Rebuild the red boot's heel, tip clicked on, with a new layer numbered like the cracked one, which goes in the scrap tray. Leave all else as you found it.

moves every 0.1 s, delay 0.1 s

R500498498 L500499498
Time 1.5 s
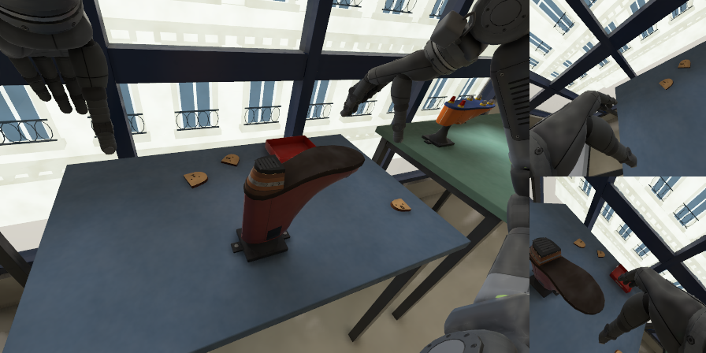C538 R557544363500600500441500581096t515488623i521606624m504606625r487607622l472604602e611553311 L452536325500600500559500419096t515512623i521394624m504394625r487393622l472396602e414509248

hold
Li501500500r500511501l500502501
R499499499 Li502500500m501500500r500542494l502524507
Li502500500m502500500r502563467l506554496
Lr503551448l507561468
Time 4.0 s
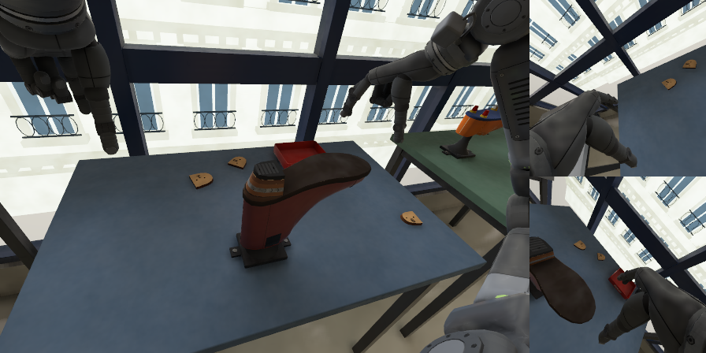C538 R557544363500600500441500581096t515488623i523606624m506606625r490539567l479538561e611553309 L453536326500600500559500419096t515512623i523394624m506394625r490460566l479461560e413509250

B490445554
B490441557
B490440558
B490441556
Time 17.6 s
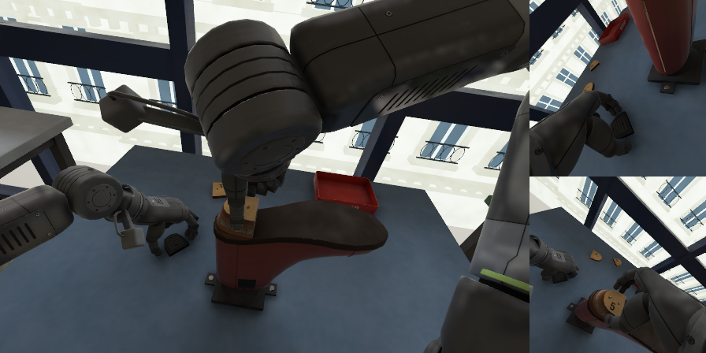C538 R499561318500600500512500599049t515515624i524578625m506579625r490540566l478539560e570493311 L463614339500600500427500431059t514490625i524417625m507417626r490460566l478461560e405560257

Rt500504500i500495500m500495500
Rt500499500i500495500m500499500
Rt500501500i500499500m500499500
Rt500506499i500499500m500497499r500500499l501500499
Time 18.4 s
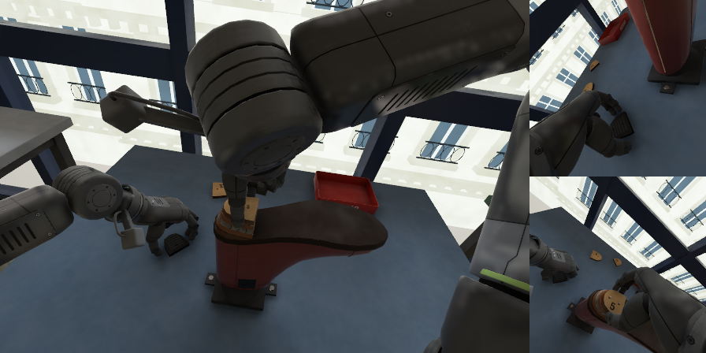C538 R499561318500600500512500599041t516519624i524574625m506576625r490540564l479539557e570493311 L463614339500600500427500431059t514490625i524417625m507417626r490460566l478461560e405560257

Rr500500497l501500498
Rr500500497l500500498
hold
R499498498r500501497l500500498
R499492498
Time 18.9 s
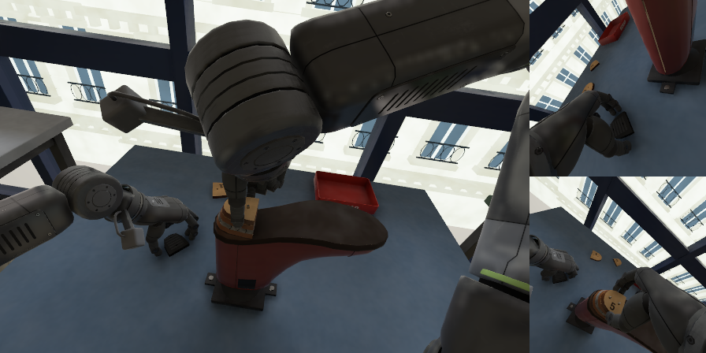C538 R499561318500600500512500599041t516519624i523574625m506575625r490540560l479539554e570493311 L463614339500600500427500431059t514490625i524417625m507417626r490460566l478461560e405560257

R500485498
R500479498r500501498l500501498
R499478500
R497481511500498500500
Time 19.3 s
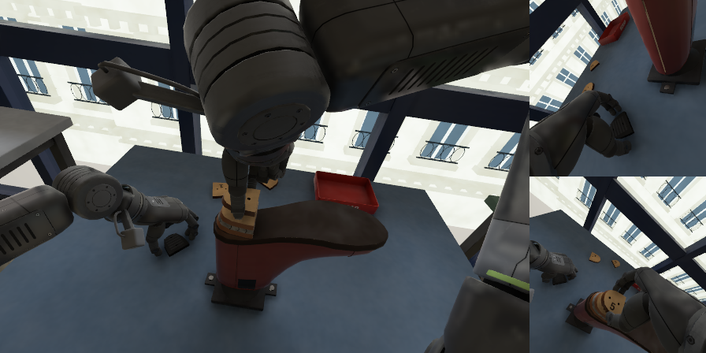C538 R499555318500600500512500599040t516519624i523573625m506575625r490541557l479540552e572492309 L463614339500600500427500431059t514490625i524417625m507417626r490460566l478461560e405560257

R493485524500495500500r499501499l500501499
R490489538500492500500e503515515
R488491548500490500500e502518519 L500497499
R489498553501488500500e504521519 L500489499
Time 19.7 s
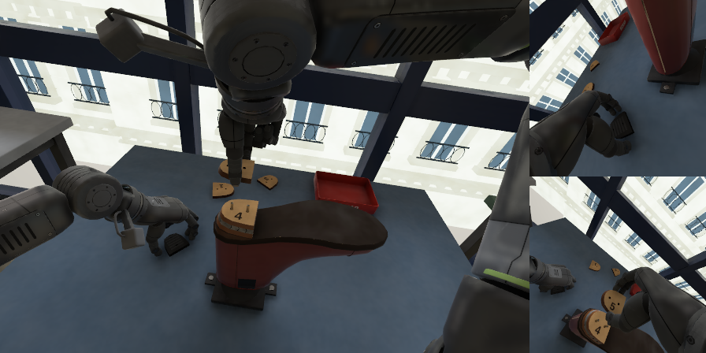C538 R496550330500600499503501600040t516519624i523573625m506575625r490542556l478541551e574494311 L463614339500600500427500431059t514490625i524417625m507417626r490460566l478461560e405560257

R493506552501487500500e507523518 L501477498
R502521546501486500500 L503464496500496500500
R510533537501486500500 L506453495500492501500e498467498
R517543528501486501500 L509446494500489501500e500461498
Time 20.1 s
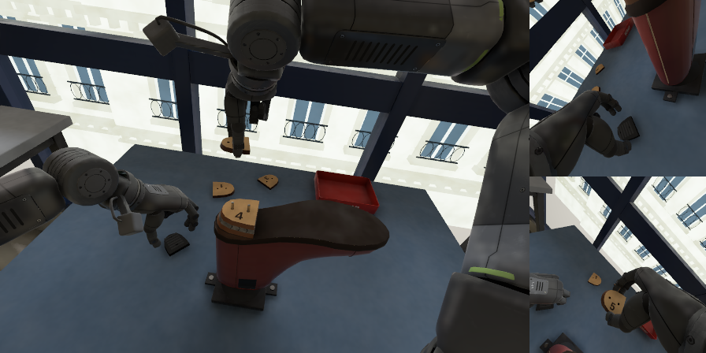C538 R495555351501600499485501599040t516519624i523573625m506575625r490542556l478541551e577504319 L464603338500600500430500429059t514490625i524417625m507417626r490460566l478461560e405556256

R519547520501487501500 L510444494500489500500e503461499
R521550516501488500500 L509444493500488500500e504461497
R520550516501489500500 L509444493500488500500
R520550516500489500500 L509443493500488500500
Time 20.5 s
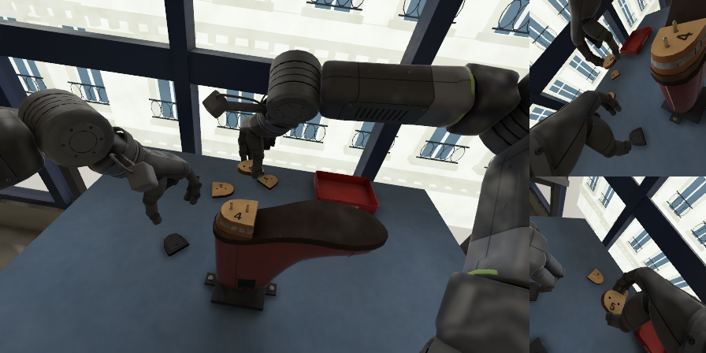C538 R503575360501600500467500594040t516519624i523573625m506575625r490542556l478541551e587519323 L468581336499600500443500418059t514490625i524417625m507417626r490460566l478461560e405539255

R521550516500488500500 L510444493500488500500
R522549517500488501500 L513444491500487500500e516462497
R521549516501489501500 L518448488500486500500e519460496
R517546513501491500500 L528460483500485500500e522462496
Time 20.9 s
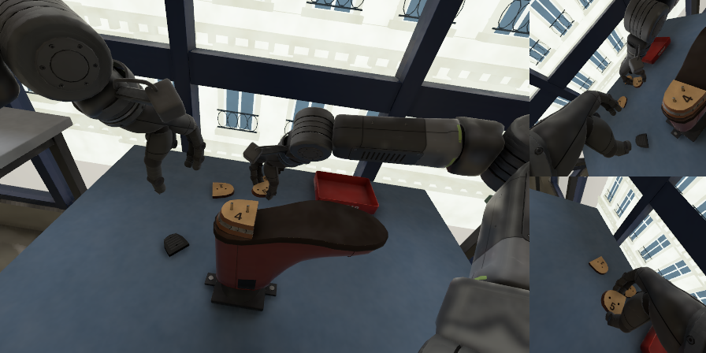C538 R511596368500600499452500588040t516519624i523573625m506575625r490542556l478541551e597533322 L473558333499600500459500409059t514490625i524417625m507417626r490460566l478461560e409524254

R512542509500493500500t499511498i500495499r500501500 L538473477500485500500e526466498
R507533505 L544490473500486500500e528471500
R502522501t500508499i500496500m500495499 L545504473500487500500e528478502
R500510499501500500500t501503500i500499500m500498500 L539518477500489500500e525486505
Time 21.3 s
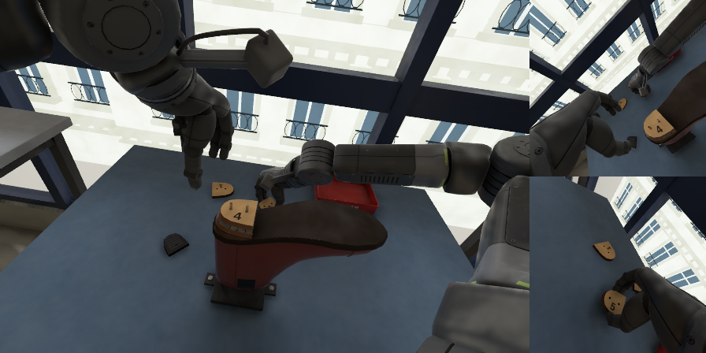C538 R516612371500600499445501583040t515519624i524573625m506575625r490543556l478541551e599540322 L488549324499600500478500402059t514490625i524417625m507417626r490460566l478461560e418510252

Rt501499500i500501500m500501500r500499500 L529527482500492500500e520494507
Rt501499500i500502500m500502500 L515529490e510502507
Rt500499500i499502500m500502500 L505525495
Rt500498500i499503500m500503500 L500514499500500499500
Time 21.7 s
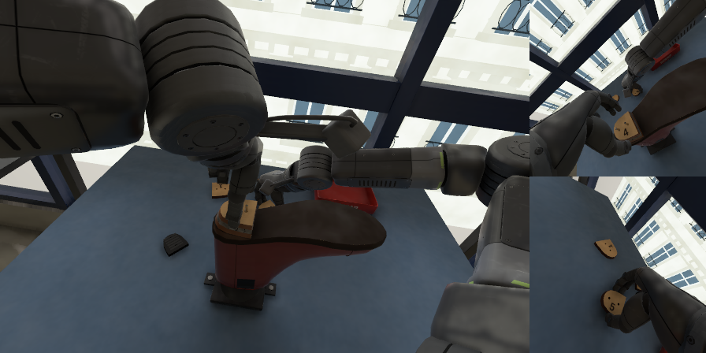C538 R515614372500600500445500583044t516516624i524575625m506576625r490542556l478541551e598541323 L498560319499600500487500401059t514490625i524417625m507417626r490460566l478461560e426506254

Rt500495500i500507500m500507500r500500501l500499501
Rt500493500i500509500m500509500r500498503l500499503
Rt500493500i501509500m500508500r500499506l501498506 L500499498t501499499i500503500m500503499
Rt500496500i501506500m500505500r500499504 Lt501496499i500505500m500505499
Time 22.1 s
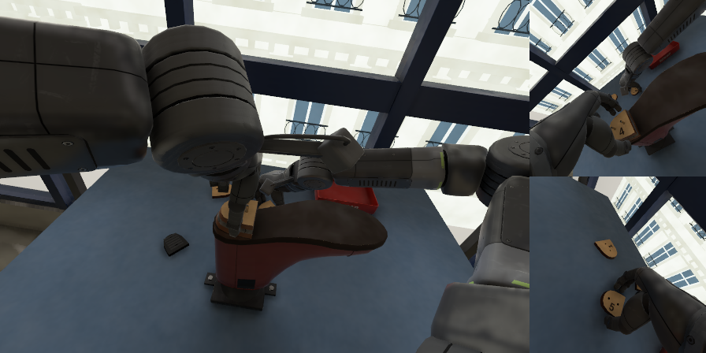C538 R516614371500600500445500583056t515511624i523582625m506583625r490540558l478540553e599541323 L498563318500600500487500401059t514490625i524417625m507417626r490460566l478461560e426508255

Rt499500500i501504500m500503500 Lt501495500i500505500m500505500
Rt500502500i500499500r500501504l500500502 Lt500495500i500505500m500505500
Rt500505500m500499500r500500504l500500503 Lt500495500i500505500m500505500
Rt500509500i499495500m500496500r500500502l500500501 Lt500496500i499500500m500505500
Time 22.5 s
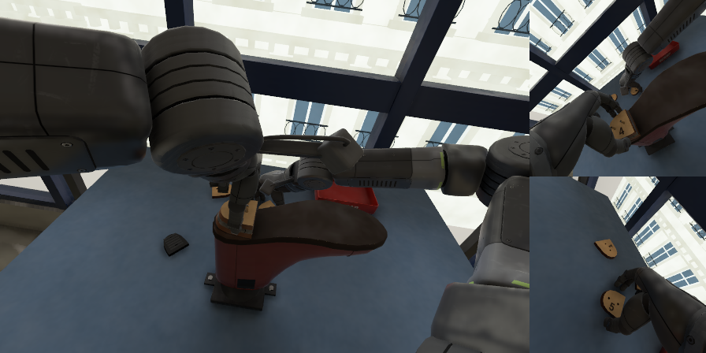C538 R516614371500600500445500583061t515510624i524586625m506586625r490541563l479539557e599541323 L498563318500600500487500401048t515485624i524422625m507423625r490460566l478461560e425508255

Rt501513499i499494500m500494500r500500497l501501498 Lt500501500i499500500m499500500
Ri500494500m500494500r500500497 Lt500496500i500502500m499501500r500500499l501500499
Rt500503500r500500497l501501497 Lt500491499i500505500m500503499r500500497l501499498
Rt499491500i501501500m500501500r500499503l500499503 Lt501488498i500506499m500506498l501500497
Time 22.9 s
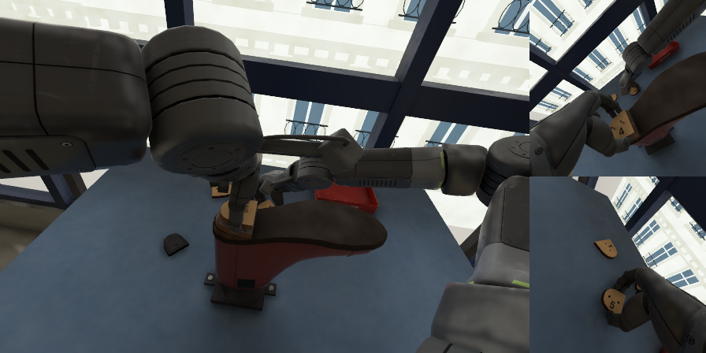C538 R516614371500600500445500583044t516521624i523580625m506580625r490540562l479540556e599541323 L498563318500600500487500401046t515484624i524422625m506424625r490460566l479461559e425508255

Rt499487500i500504500m500504500r500499503l500499503 Lr500500497l501500497
Rt499488500i500505500r500500502 Lt501489499i499508499m500507499r500500497l501500497
Rt500496500r500500502l500500501 Lr500500497
Ri500503500l500500501 Lr500500497l500500498
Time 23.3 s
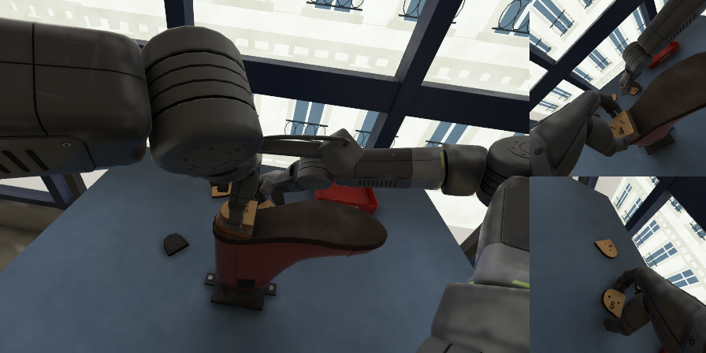C538 R516614371500600500445500583059t515509624i524583625m506583625r490540564l479539559e599541323 L498563318500600500487500401043t515482624i523424625m506425625r490460562l480461556e425508255

Rt500502500r500500501 Li500506499r500500497l500500498
hold
Rm500500501 Lt501489498r500499498l500499498
hold
Ri500499500
Ri500498500 Lr499499499l500499499
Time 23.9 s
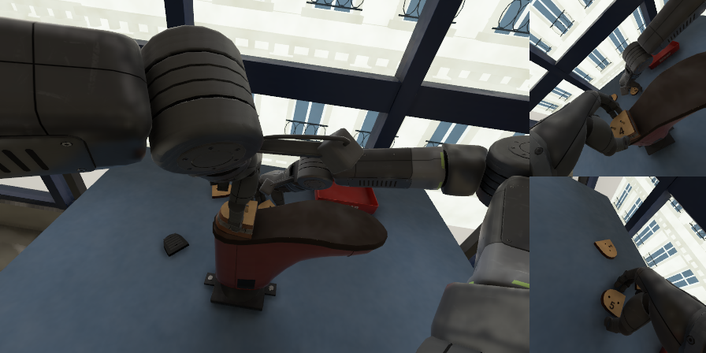C538 R516614371500600500445500583058t515510624i524584625m506583625r490540566l479539560e599541322 L498563318500600500487500401042t515482624i524424625m507426625r490459557l479459552e425508255

hold
Rt500499500i500501500m500502500 L500498498
Rm500503500 L500493498r500499499l500499499
L500488499
Rm500504500 L500484499
L499483498
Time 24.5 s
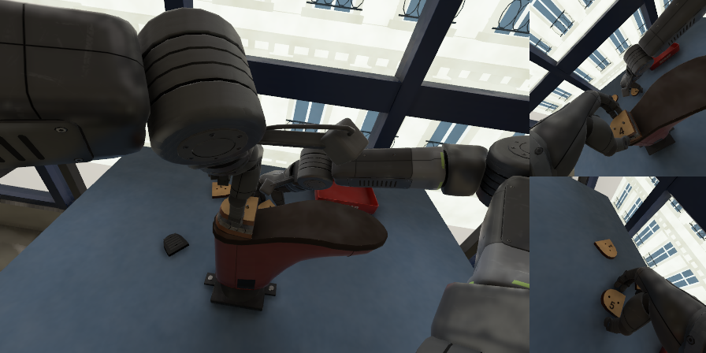C538 R516614371500600500445500583060t515510624i524585625m506585625r490540566l479539560e599541322 L498559318500600500487500401042t515482624i524424625m507426625r490458556l478458551e426507254

L499481499
Rm499501501 L498481499
L488483499500502500500
R499498499 L475486500500505500500e482502491
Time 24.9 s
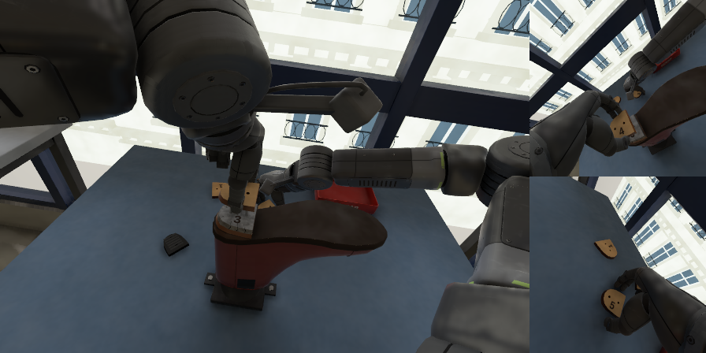C538 R515614371500600500445500583061t515509624i524585625m506586625r490540566l479539560e599541323 L498553318500600500487500401042t515482624i524424625m507426625r490458556l478458551e426505253

R499489499 L458490501500508500500e469509487
R499477497500501500500 L448492502500510500500e461515484
R497463492500505500500m501499499 L443492502500511500500
R495453486500508500500 L444491501500511500500
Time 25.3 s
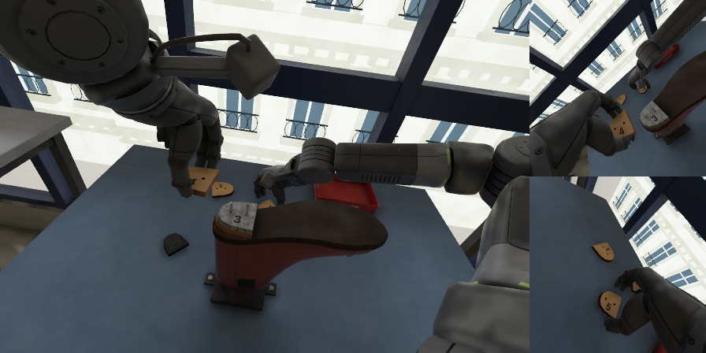C538 R515608371500600500446500584061t515509624i524585625m505586626r490540566l479539560e600540322 L480549320500600500475500403042t515482624i524424625m507426625r490458556l478458551e414509248

R495447482500510500500e500490497 L444493501500510500500
R494444480500511500500e498486498 L443492502500511500500
R494445480500512500500 L444492503500511500500
R494444480500512500500 L445492503500511501500
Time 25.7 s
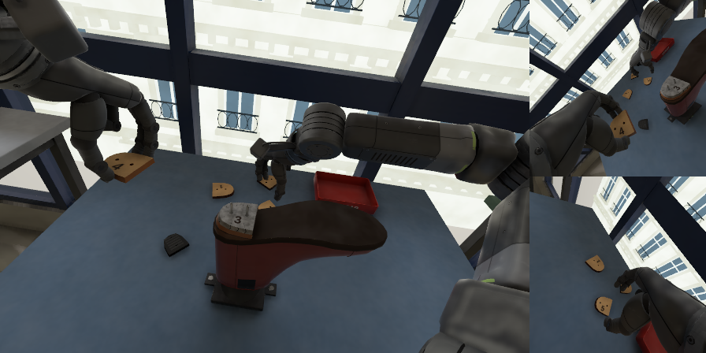C538 R513587364500600500459499591061t515509624i524585625m506585625r490540566l479539560e600536320 L457546321500600500461500408042t515482624i524424625m507426625r490458556l478458551e400518241

R494444480499511499500 L454493501500509501500
R493443479499511499500 L464494500500507500500
R493445477500512500500 L481496499500504500500
R492448474500513500500e482465494
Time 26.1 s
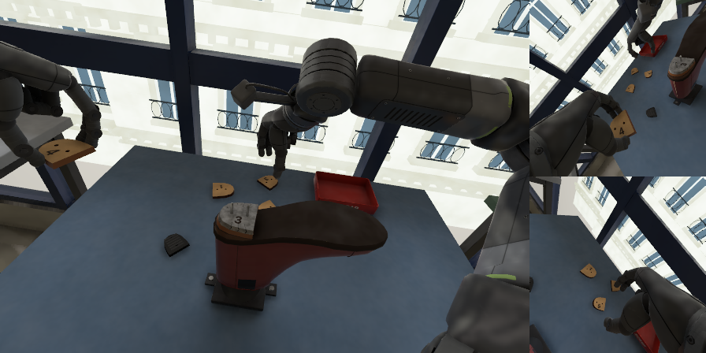C538 R511565356500600500474500597061t515509624i524585625m506585625r490540566l479539560e597524319 L439544322500600500450500413042t515482624i524424625m507426625r490458556l478458551e394524238

R489455466500513500500 L501499499e502496499
R486465457500513500500 Le501497499
R484479449500513499500
R483492446499513499500
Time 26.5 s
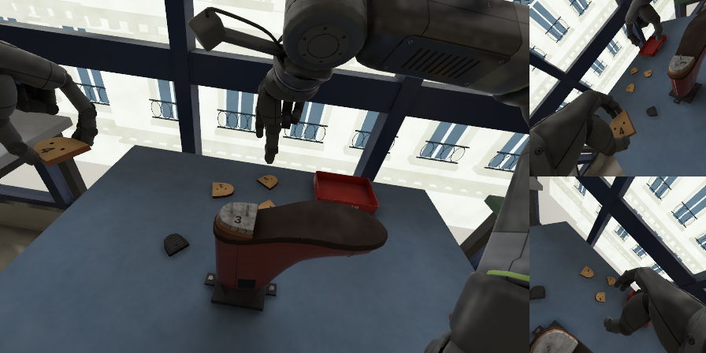C538 R506548342499600501493499600061t515509624i524585625m506585625r490540566l479539560e589509316 L439544323500600500450500414042t515482624i524424625m507426625r490458556l478458551e394523237

R482504447499512500500
R484515451499511500500
R489528465499508500500e471484497 Lt502489498r500499499
R494538481500504500500e478496506
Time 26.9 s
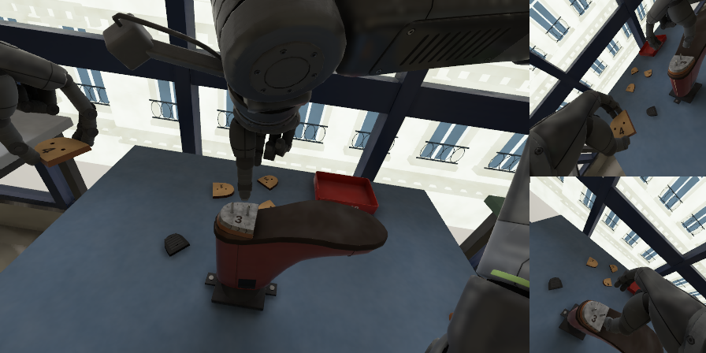C538 R500551321500600500510500599061t515509624i524585625m506585625r490540566l479539560e576494310 L439544323500600500450500414042t515482624i524424625m507426625r490458556l478458551e394524238

R498536494e486504511
R500527498e491508513
R501515498e495508511
Re499504506 L500498498
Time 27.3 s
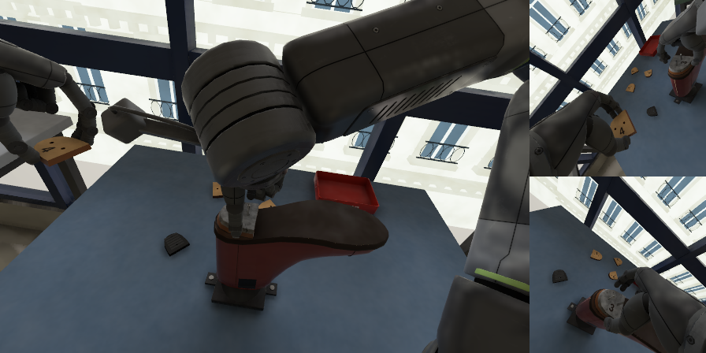C538 R499564318500600500512500599061t515509624i524585625m506585625r490540566l479539560e569494313 L439544323500600500450500414043t516482624i524424625m507426625r490457556l478458551e395523237

R500499499
Rt500504500i500497500m500497500
Rt500506500i500495500m500495500
Ri500495500
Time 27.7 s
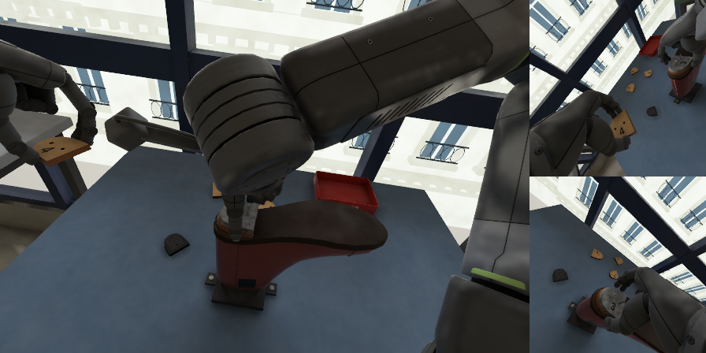C538 R499565319500600500512500599058t515511624i524583625m506584625r490540566l479539560e568495315 L439544323500600500450500414043t516482624i524424625m507426625r490457556l478458551e394523237

Rt500505500i500495500m500495500
Rt500504500i500495500m500495500
Rt500499500i500495500m500501500
Rt500501500i500499500m499500500
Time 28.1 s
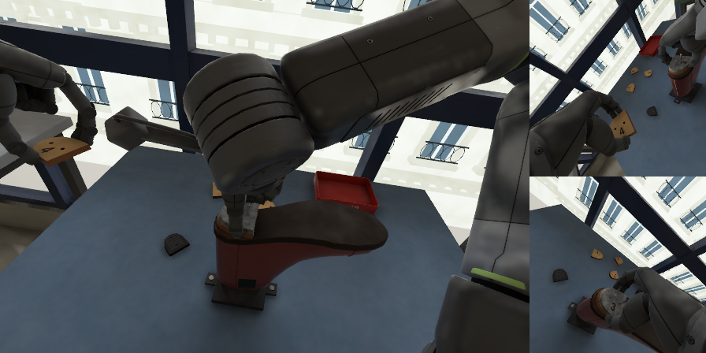C538 R499565319500600500512500599049t515514624i524578625m506579625r490540566l479539560e569495314 L439544323500600500450500414043t516482624i524424625m507426625r490457556l478458551e394523237

Rt501506500i500499500m500498500r500501499l500500499
Rt501511499i499497499m500495499r500500497l501500497 Lt500489498
Rt501512499i499495500m500494499
Rr500500497l501501497
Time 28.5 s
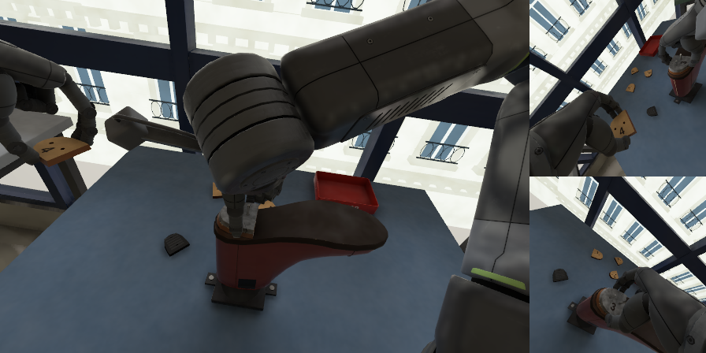C538 R499565319500600500512500599048t515516624i524578625m506580625r490540564l479539558e569495314 L439544323500600500450500414043t516483624i524424625m507426625r490457556l478458551e394523237

Rt500511499i500494500m500493499r500500497l501500497
Rr500500497l500500498
Ri500494499m500494499r500500497l500500498
hold
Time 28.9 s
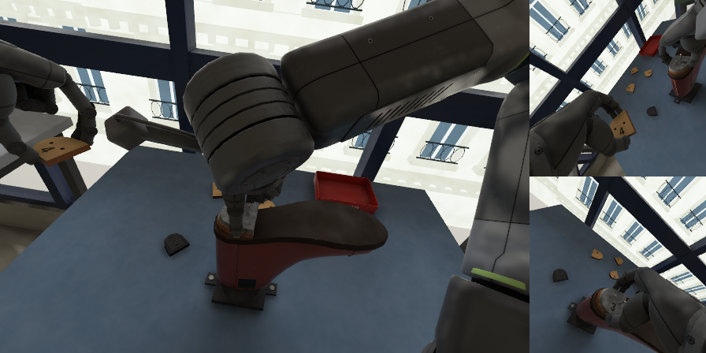C538 R499565319500600500512500599047t515516624i524577626m506579625r490540560l479539555e569495314 L439544323500600500450500414043t516483624i524424625m507426625r490457556l478458551e394523237

R500498499t501512498r500501497l500501498
R500493499
R500486499
R500482498r499501499l500501499
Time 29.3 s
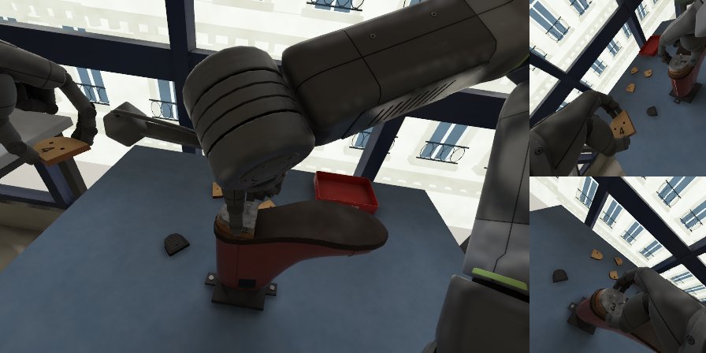C538 R499563319500600500512500599047t515516624i524577625m506579625r491541557l479540552e569495314 L439544323500600500450500414043t516483624i524424625m507426625r490457556l478458551e394523237

R501480498
R500478499
R501477500r500501499l500501499
R508481507
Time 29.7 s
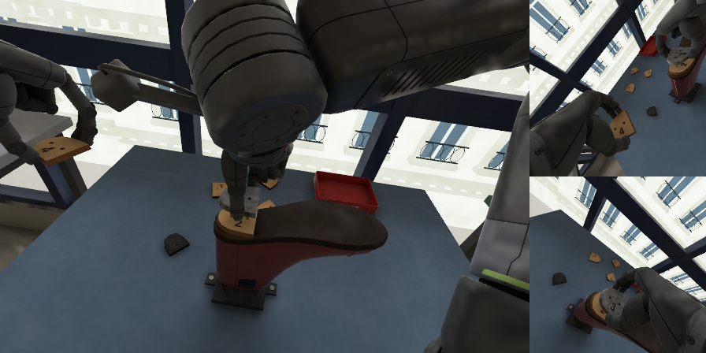C538 R499555319500600500512500599047t515516624i524577625m506579625r490541557l478541552e571493311 L439544323500600500450500414043t516483624i524424625m507426625r490457556l478458551e394523237

R517485515e524514504
R529488526e534525508
R536491534e541533507
R540496537e542538505
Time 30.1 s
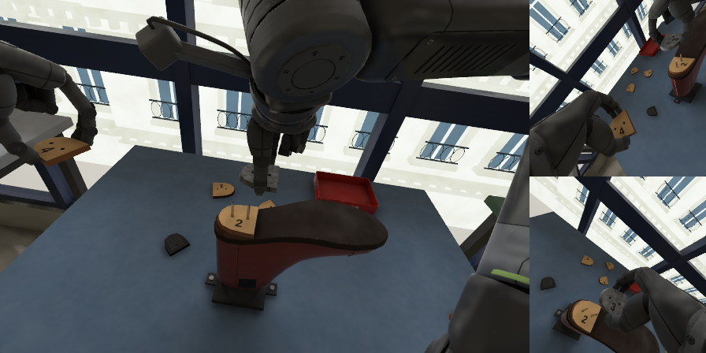C538 R507550327500600500512500599047t515516624i524577625m506579625r490542556l478542551e581498312 L439544323500600500450500414043t516483624i524424625m507426625r490457556l478458551e395524237

R540501537e539541505
R539509536e535544504
R537517534e531546503
R535525532e527549502 Lt499489499
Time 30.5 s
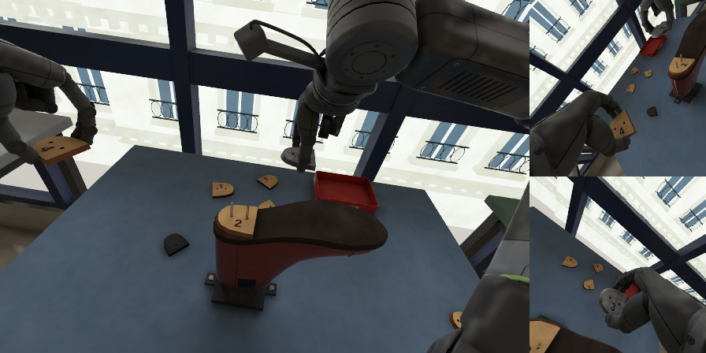C538 R524552342500600500512500599047t515516624i524577625m506579625r490542556l478542551e597515314 L439543322500600500450500414043t516483624i524424625m507426625r490457556l478458551e394523237

R533528531e524550500
R533531530e521553498
R532532529
R532533530
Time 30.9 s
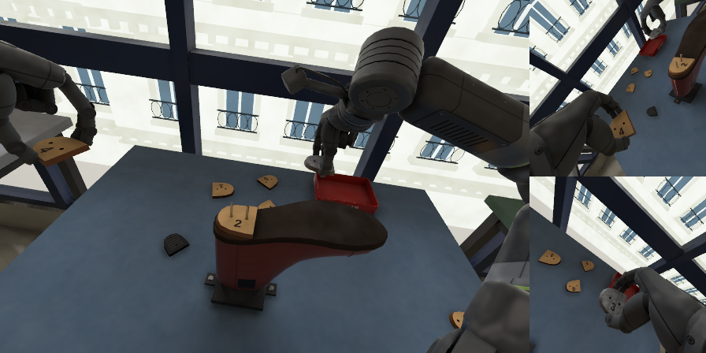C538 R538564356500600500512500599047t515516624i524577625m506579625r490542556l478542551e607536314 L439544323500600500450500414043t515483624i524424625m507426625r490457556l478458551e394523237

R531532529
R532532529
R532531529 Lt502489498m500506498
R532532530
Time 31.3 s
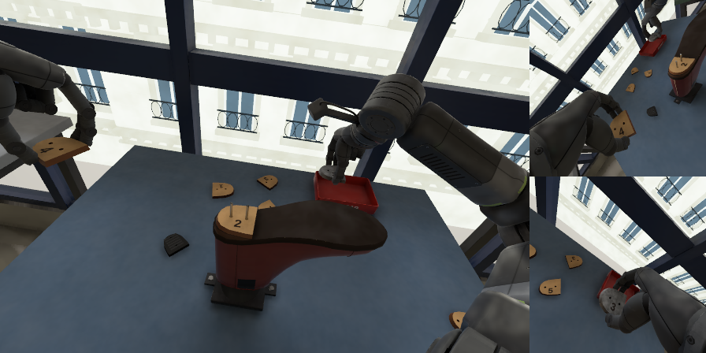C538 R551578368500600500512500599047t515516624i524577625m506579625r490542556l478542551e613557310 L439544323500600500450500414043t514483624i524424625m507426625r490457556l478458551e394523237

R532531530
R532531530e503520489
R531531529
R526525524
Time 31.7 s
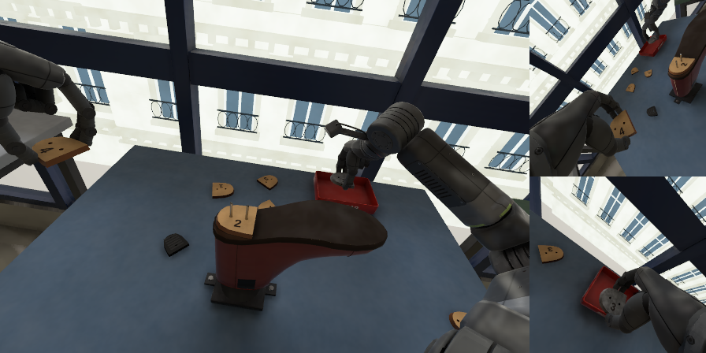C538 R564592381500600499512501599047t515516624i524577625m506579625r490542556l478542551e614570305 L439544322500600500450500414043t516483624i524424625m507426625r490457556l478458551e394523237

R519518518
R510508509
hold
R500498499
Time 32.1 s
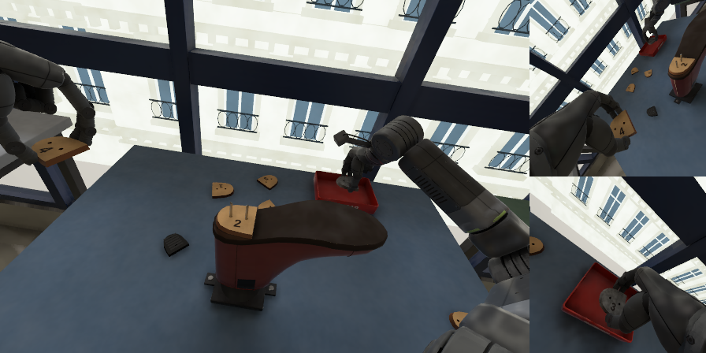C538 R571599387500600500512500599047t515516624i524577625m506579625r490542556l478542551e614573303 L439544322500600500450500414043t516483624i524424625m507426625r490457556l478458551e394523237

hold
R500499500
R502505507
R503513514
R503519512
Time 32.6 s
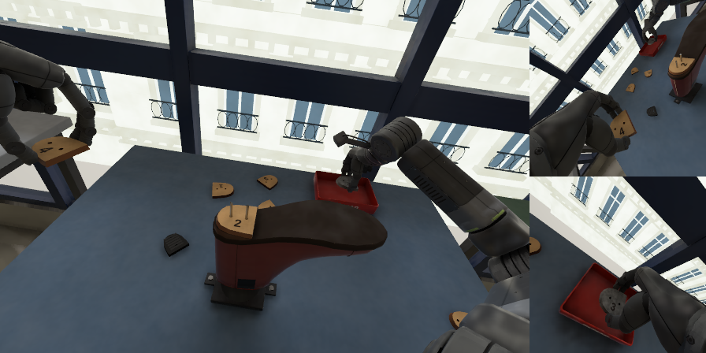C538 R572601390500600500512500599047t515516624i524577625m506579625r490542556l478542551e614573303 L439544322500600500450500414043t516483624i524424625m507426625r490457556l478458551e394523237

R501522505
R500521500
R500518499500500500500t501509499i500496499m500496499r500501500
R500510499t500503500i500499500m500499500
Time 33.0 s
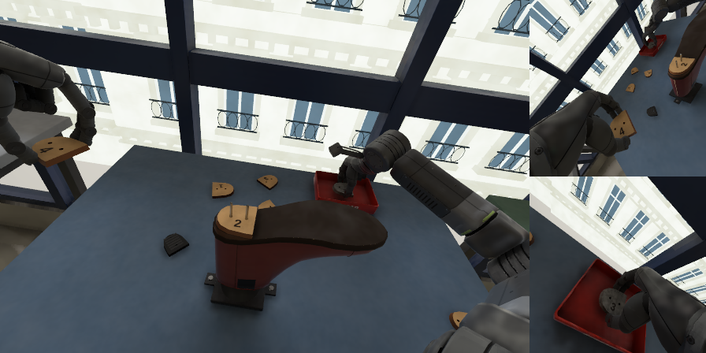C538 R572610392500600500512500599047t515516624i524577625m506579625r490542556l478542551e614573303 L439544322500600500450500414043t516483624i524424625m507426625r490457556l478458551e394523237

Rt500499500i500501500m500501500r500499500
Rt500499500i500501500m500501500r500499500
Rt500498500i500502500m500502500
Rt500498500i500502500m500502500
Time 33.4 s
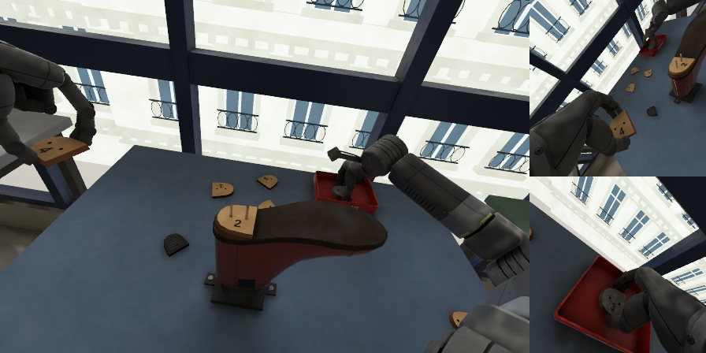C538 R572612392500600500512500599051t515514624i524579625m506581625r490542556l478542551e614573303 L439544322500600500450500414043t516483624i524424625m507426625r490457556l478458551e394523237

R500499499t500494500i500506500m500505500r500500501l500499501
Ri500506500r500498503
Rr500499506l501498505
Rr500499504l501499503
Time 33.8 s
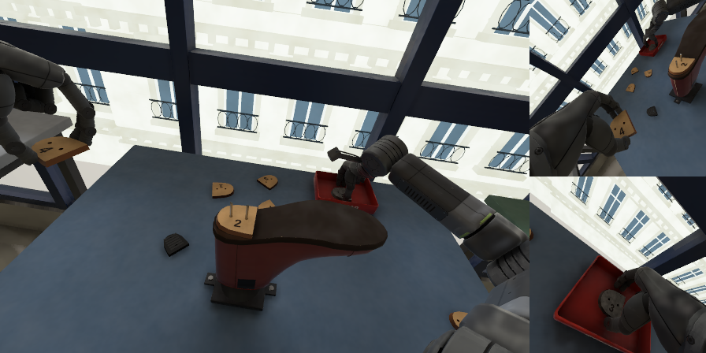C538 R572612392500600500512500599061t515509624i524585625m506585625r490540558l478541552e614573303 L439544322500600500450500414043t516483624i524424625m507426625r490457556l478458551e394523237

R500497498r500500503l501499506
R500490498r500500502
R500482499r500500502l500499504
R499476499r500500502l500500502e500490504
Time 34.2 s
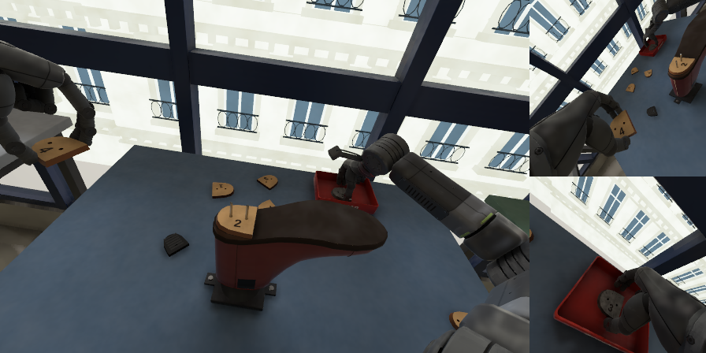C538 R572610392500600500512500599062t515508624i524585625m506586625r490540563l479539558e614573303 L439544322500600500450500414043t516483624i524424625m507426625r490457556l478458551e394523237

R497475499500501500500r500500502l500500501e500488505
R485476501500505500500r500500502e497472514
R471478504500509500500r500500502e493450522
R460480506500513500500
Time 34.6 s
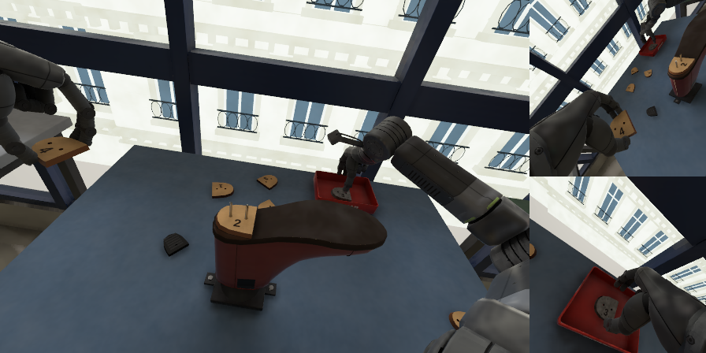C538 R568601393500600500516500599063t515508624i524585625m506586625r490540565l479539559e614567306 L439544322499600500450500414043t516483624i524424625m507426625r490457556l478458551e394523237

R455483506500516500500
R452488506500517500500
R448493507500518500500
R446499507500518501500
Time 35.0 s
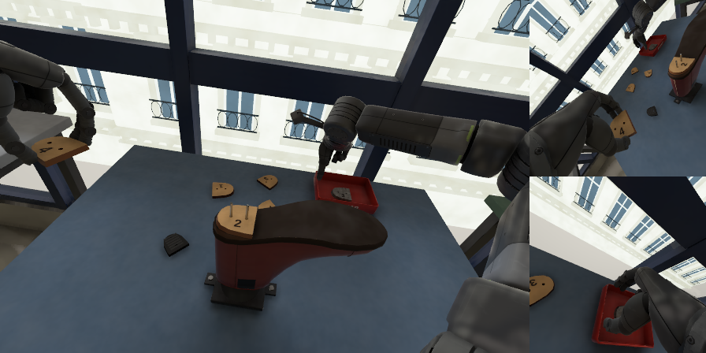C538 R550596396500600499538500593063t515508624i524585625m506586625r490540566l479539559e602535319 L439544322500600500450500414043t516483624i524424625m507426625r490457556l478458551e394523237

R446503508501518501500
R448508507501517500500
R450510507501517500500
R457510505500514500500
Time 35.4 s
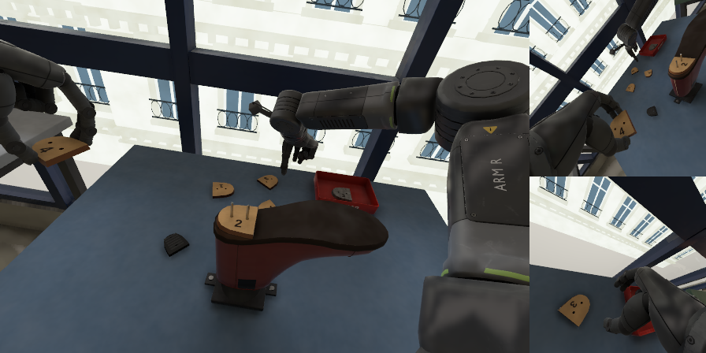C538 R528598400500600500560500580063t515508624i524585625m506586625r490540566l479539559e574522331 L439544322500600500450500414043t516483624i524424625m507426625r490457556l478458551e394523237

R468508503500511500500
R483504501
R494500500501502501500
hold
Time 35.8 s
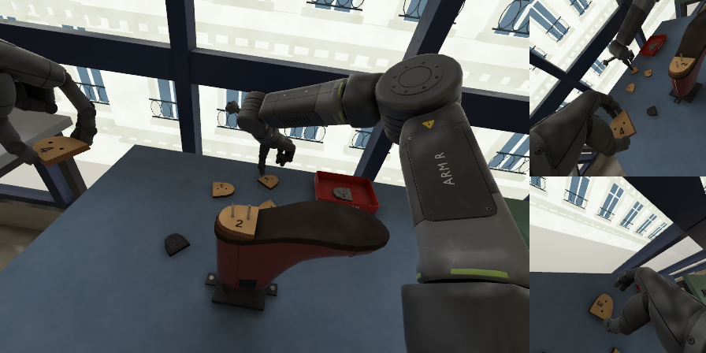C538 R517602401500600500570500571063t515508624i524585625m506586625r490540566l479539559e557523335 L439544322500600500450500414043t516483624i524424625m507426625r490457556l478458551e395523237

hold
R501506499
R501514499500499499500
R501521499
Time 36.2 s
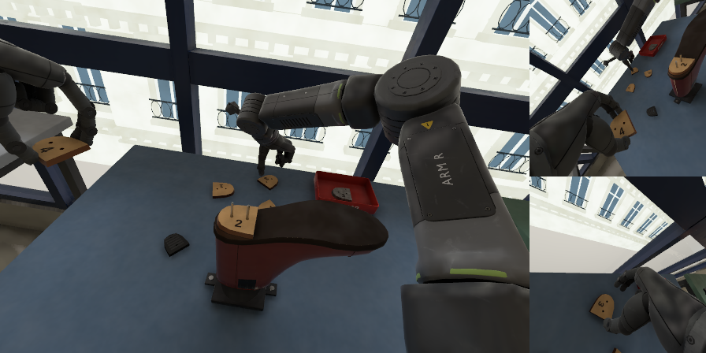C538 R517604402499600500570500571063t515508624i524585625m506586625r490540566l479539559e556524336 L439544322500600500450500414043t516483624i524424625m507426625r490457556l478458551e394523237

R500522500
R500520499
R500514498
R500507498
